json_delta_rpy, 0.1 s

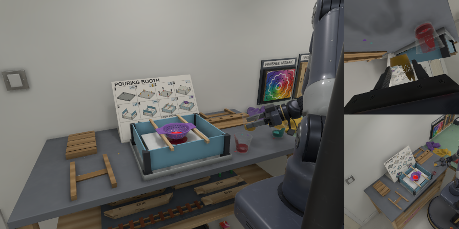R 446 -95 99, 58 70 -42, -78 63 -4, 57. Base. Camera -238 467 443, 90 -28 -34, -31 -95 -4

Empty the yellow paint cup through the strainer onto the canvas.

{"arm": {"position": {"x": 4.6, "y": 15.2, "z": 14.6}, "rotation": {"roll": -1.5, "pitch": -0.3, "yaw": 2.0}, "grip": 0.49}}
